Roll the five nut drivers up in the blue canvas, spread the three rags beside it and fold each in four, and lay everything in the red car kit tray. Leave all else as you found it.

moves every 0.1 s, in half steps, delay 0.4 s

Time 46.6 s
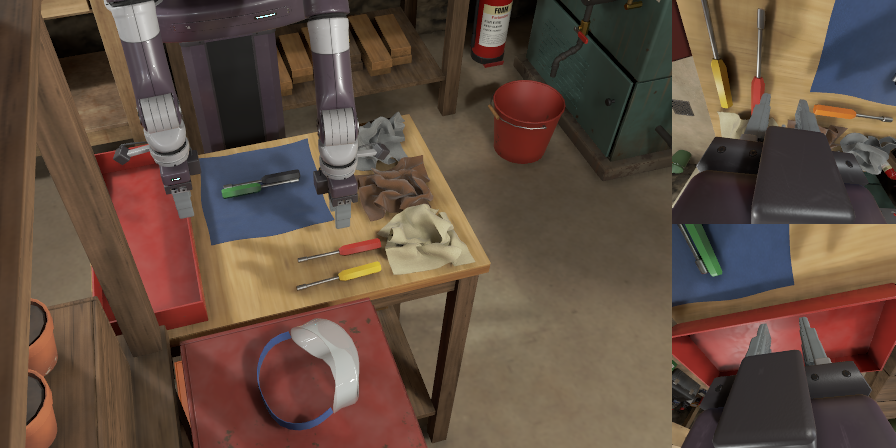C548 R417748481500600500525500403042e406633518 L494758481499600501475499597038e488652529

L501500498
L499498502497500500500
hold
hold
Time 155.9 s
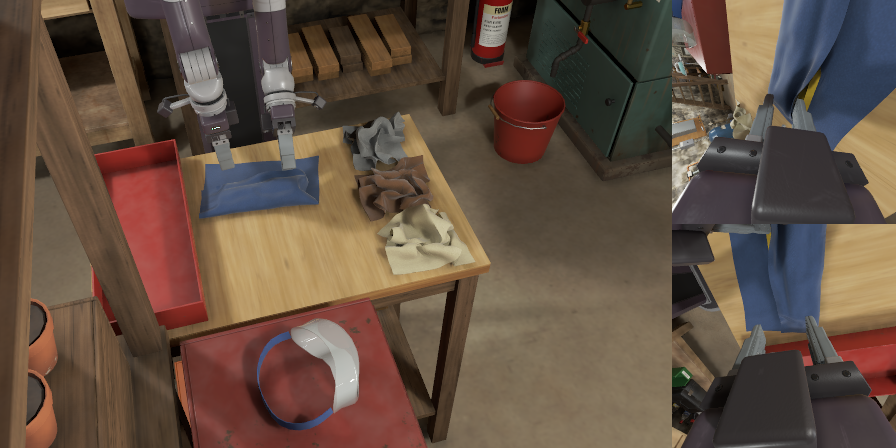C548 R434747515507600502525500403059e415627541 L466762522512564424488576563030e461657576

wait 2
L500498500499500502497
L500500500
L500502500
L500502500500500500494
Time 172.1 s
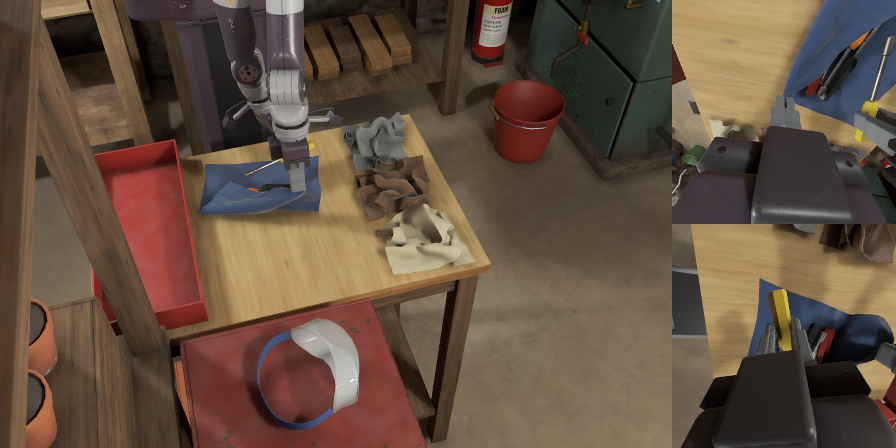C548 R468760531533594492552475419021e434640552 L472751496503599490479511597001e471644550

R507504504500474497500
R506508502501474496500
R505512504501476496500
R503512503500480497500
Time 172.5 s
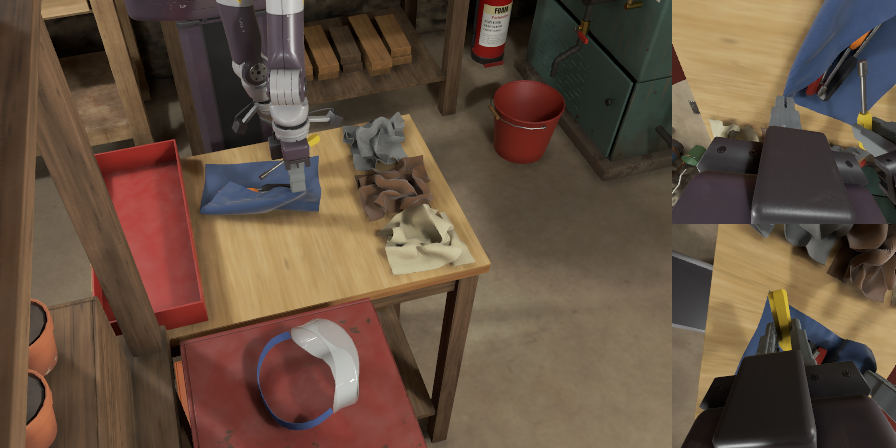C548 R472759533536593499568473432021e435640551 L472751496503599490479511597001e471644550

R500508503500486497500
R502502501
hold
R499498502500500500500
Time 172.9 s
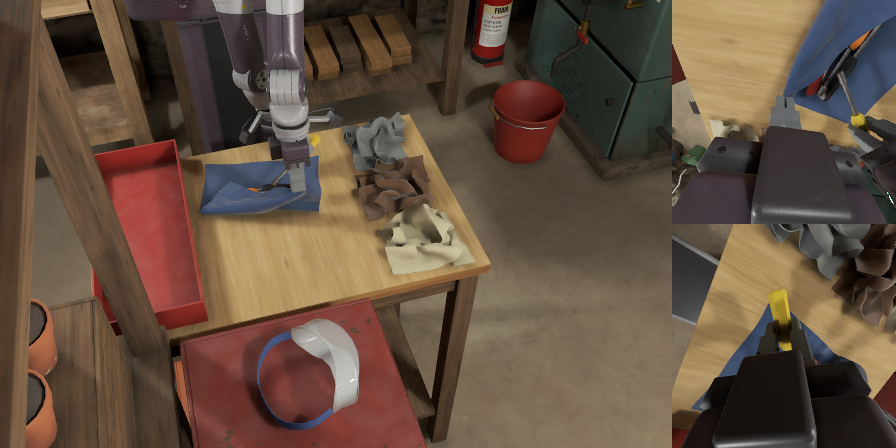C548 R474762534538592506579471446021e435643549 L472751496503599490479511597001e471644550

hold
hold
R497500495500500500505
R493500486500502500500
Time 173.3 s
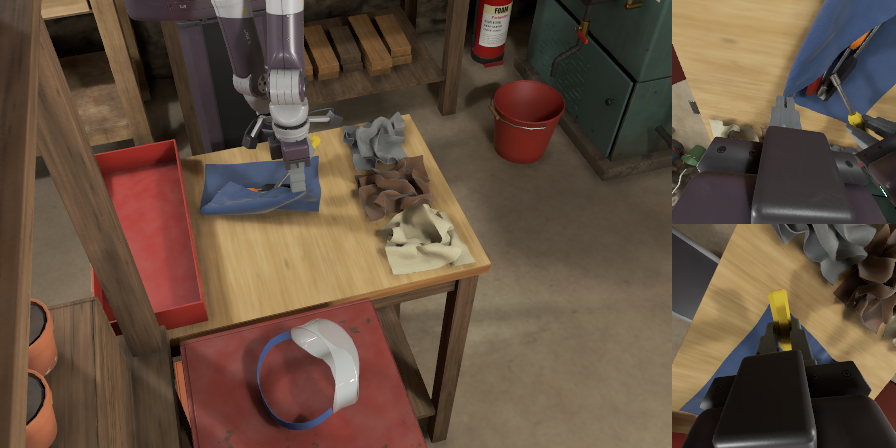C548 R474763534538592508581471449021e434645548 L472751496503599490479511597001e471643550

R492502478500506500500
R491502474500508500500
R491500474500510500500
R491500474500512500500
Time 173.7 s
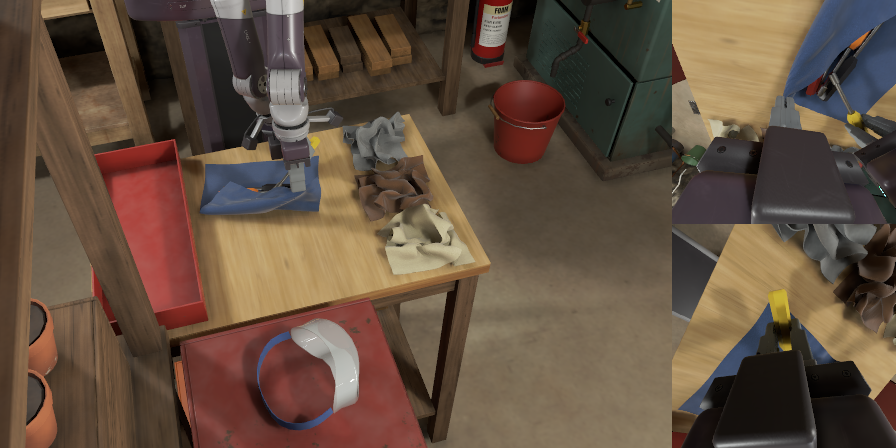C548 R474763533538592508581471449021e434645548 L472751496503599490479511597001e471644550

R491498477500514500500
R493498481498516499500
R493498484498518499500
R493498484501520498500
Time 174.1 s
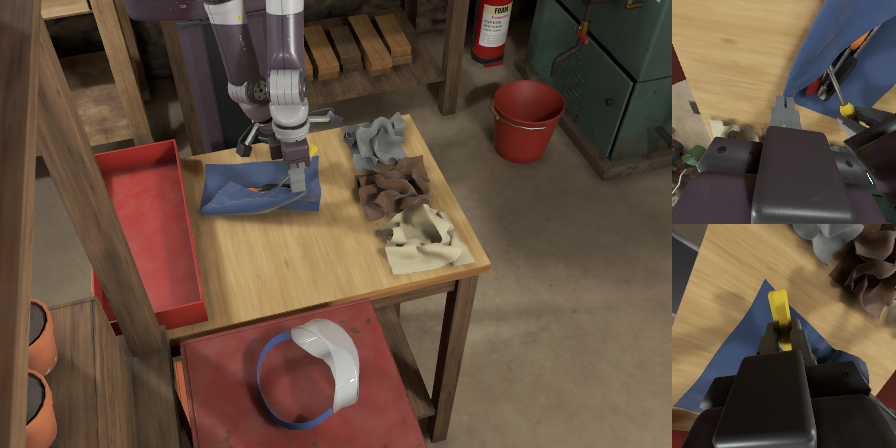C548 R472763527539592506577471444021e432647545 L472751496503599490479511597001e471643550

R493496484501524498500
R492498485500526500500
R489498485500524500500
R489498485501524498500
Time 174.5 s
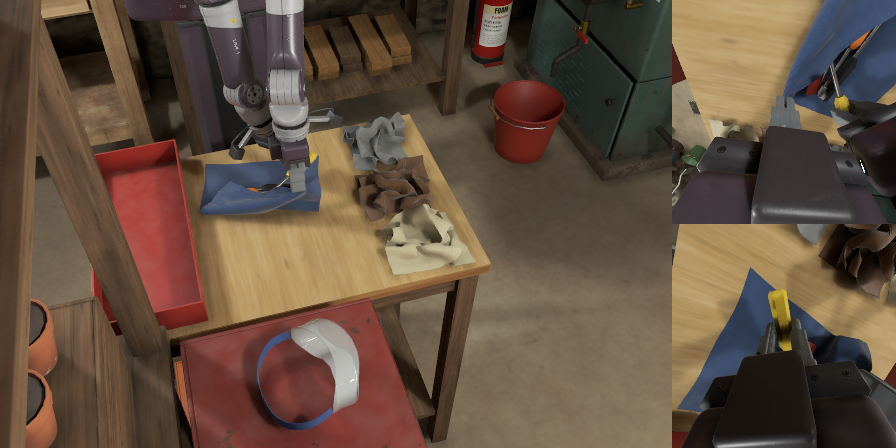C548 R471764522540592501570471435021e430647544 L472751496503599490479511597001e471643550

R490498484501524498500
R489498483500526500500
R484498481502526501500
R483498480502528501500
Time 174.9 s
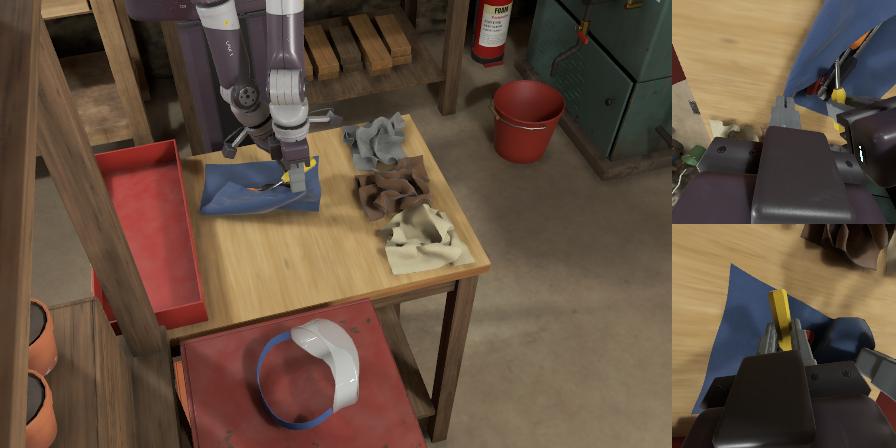C548 R469763518540592495556471423021e429647543 L472751496503599490479511597001e471643550

R483500480502528501500
R483498483502528501500
R484496484500526503500
R486498486500522503500
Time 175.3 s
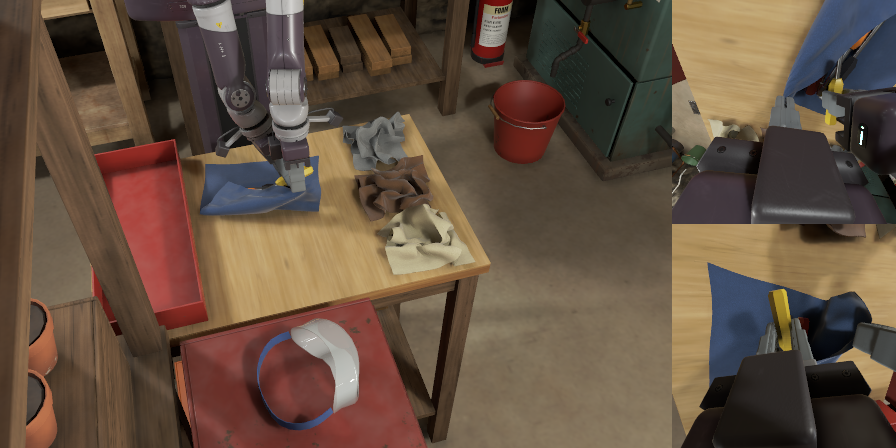C548 R466763514538592488540472413021e428646543 L472751496503599490479511597001e471643550

R489500491500518500500
R491498492500512500500
R494498498500506500500
hold
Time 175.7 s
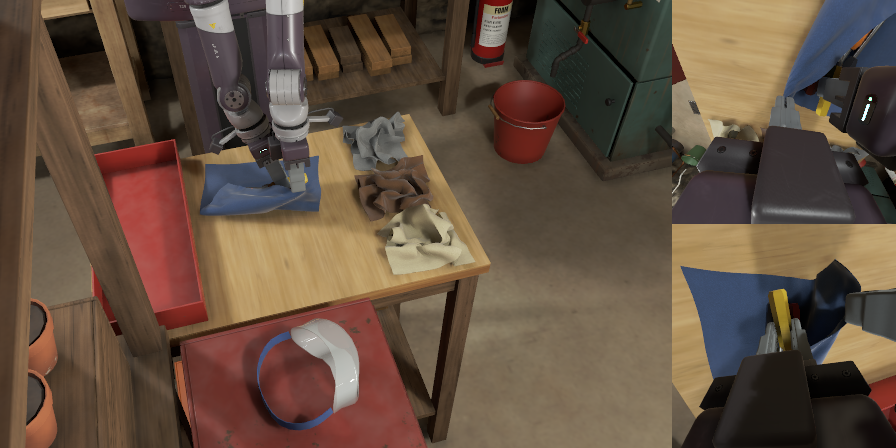C548 R463763510534592482522473406021e427646542 L472751496503599490479511597001e471643550

hold
hold
hold
R499498502499502502500
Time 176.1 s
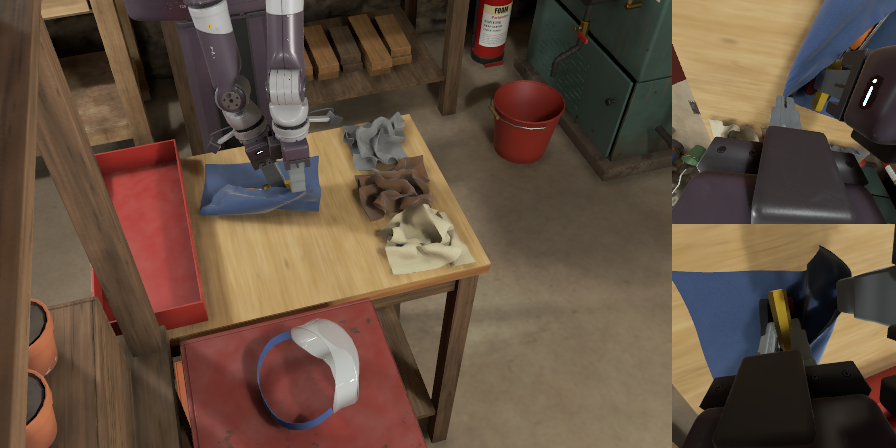C548 R461764508533592480515474405021e427646542 L472751496503599490479511597001e471643550

R500502497500504503500
R498504496499502504500
R498506499499502504500
R499504502499502504500
R499506504
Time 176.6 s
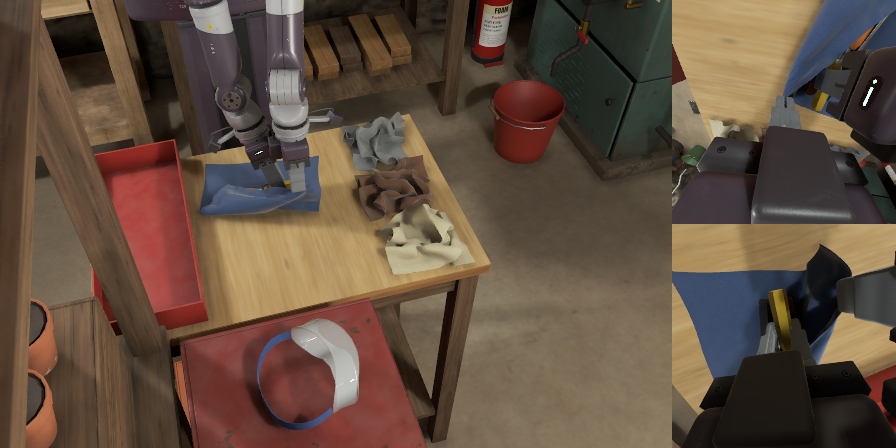C548 R462764508532592479514474405021e427646542 L472751496503599490479511597001e471643550

R500504503499498502500
R497498503498500499500
R497496503
hold
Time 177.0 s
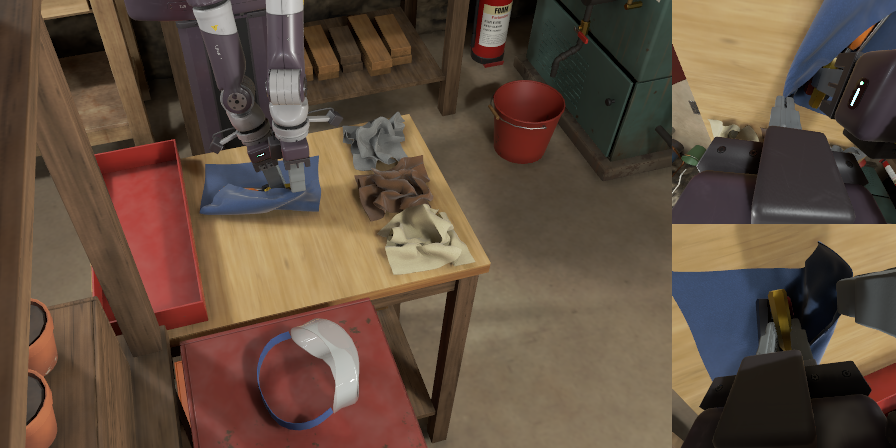C548 R462765507528593479514474404021e428647542 L472751496503599490479511597001e471643550

hold
hold
hold
R499498502501498498510
